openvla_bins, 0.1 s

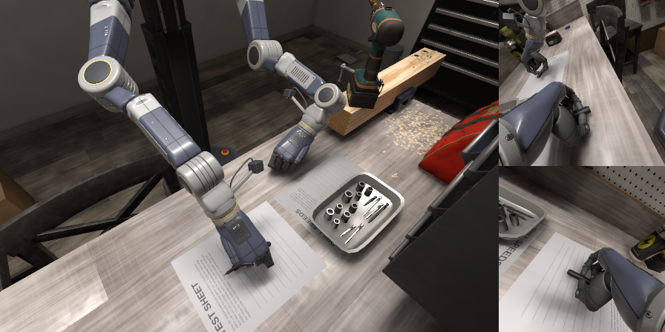R 20 197 574, 18 58 80, 54 62 -57, 0, tips 16 37 106, 19 57 108, 6 45 62, -10 43 56, -22 42 51. L 80 -4 761, -25 57 78, 61 -54 58, 0, tips 18 -35 106, 19 -55 108, 6 -45 62, -10 -43 56, -22 -42 51. Camera 573, 0 -67 -75

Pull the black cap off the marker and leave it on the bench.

128 130 129 128 128 128 0 128 128 128 128 128 128 128 128 128 128 128 128 128 128 128 129 130 130 128 126 127 0 128 128 128 128 128 128 128 128 128 128 128 128 128 128 128
